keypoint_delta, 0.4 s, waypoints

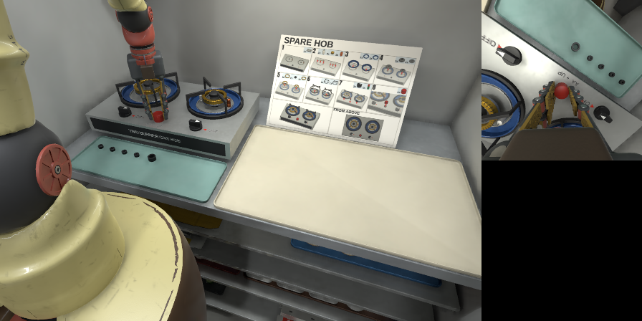R -266 464 768, 0 100 0, -95 0 -30, 30. Base. Camera 1381, -1 66 75, 100 1 0

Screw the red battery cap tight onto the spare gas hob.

R499500501511501502490501496 B500500500
